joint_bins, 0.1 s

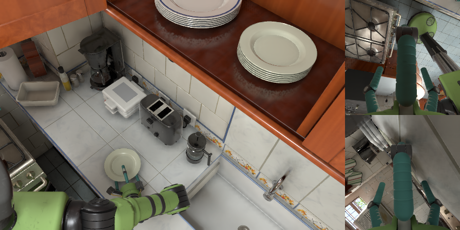R joints 37 48 -117 91 -70 -62 -129, 416 -202 33, 90 31 -31, -30 -10 -95, 101. L joints 160 36 -146 109 -42 77 -140, 400 213 486, 0 0 -100, 0 -100 0, 102. Torso joints 928. Camera -157 -382 1330, 57 -3 -82, -1 -100 3

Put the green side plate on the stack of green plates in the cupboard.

128 129 128 130 128 127 126 153 130 129 128 130 128 128 129 255 128
